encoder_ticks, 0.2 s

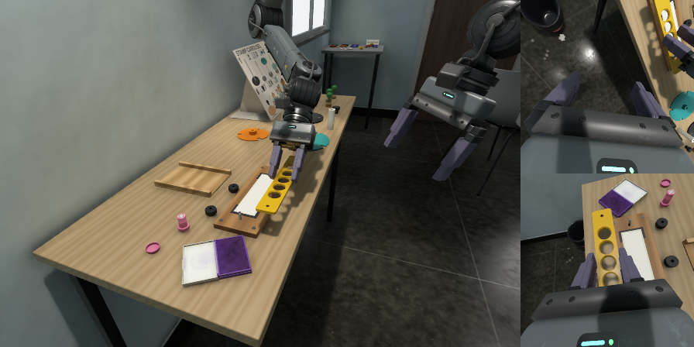R joints -9 22 -44 91 31 -31 -155, 429 -157 77, 75 0 -67, 0 -100 0, 41. L joints 33 32 -55 93 -66 -35 -99, 445 89 171, 13 -33 -94, -65 -74 17, 94. Torso joints 620. Base. Camera 955 10 408, -79 -34 -51, -37 93 -4
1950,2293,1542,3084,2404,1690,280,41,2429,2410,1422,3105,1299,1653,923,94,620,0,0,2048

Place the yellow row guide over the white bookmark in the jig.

1934,2352,1573,3105,2355,1701,331,35,2429,2411,1422,3106,1299,1652,923,94,620,0,0,2048
